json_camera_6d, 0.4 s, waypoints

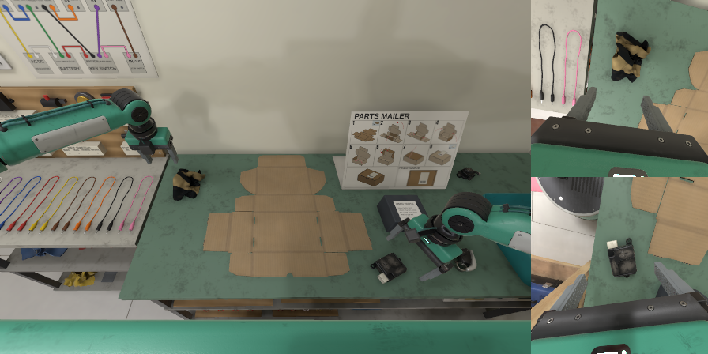R 389 215 619, -12 67 73, -41 -70 58, 110. L -335 -57 733, -1 55 83, 100 -3 3, 74. Base. Head 0 50. Camera 736, 0 -64 -77
{"right": {"position": [0.389, 0.215, 0.619], "rotation": [-0.905, 0.227, -0.360, -0.408, -0.704, 0.581], "gripper": 0.110}, "left": {"position": [-0.335, -0.057, 0.733], "rotation": [-0.038, -0.833, 0.552, 0.999, -0.027, 0.028], "gripper": 0.074}, "base": [0.000, 0.000, 0.000], "head": [0.001, 0.873]}

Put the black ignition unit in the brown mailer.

{"right": {"position": [0.388, 0.216, 0.619], "rotation": [-0.905, 0.226, -0.361, -0.408, -0.704, 0.581], "gripper": 0.110}, "left": {"position": [-0.311, -0.046, 0.812], "rotation": [-0.053, -0.863, 0.502, 0.999, -0.040, 0.037], "gripper": 0.066}, "base": [0.000, 0.000, 0.000], "head": [0.001, 0.873]}
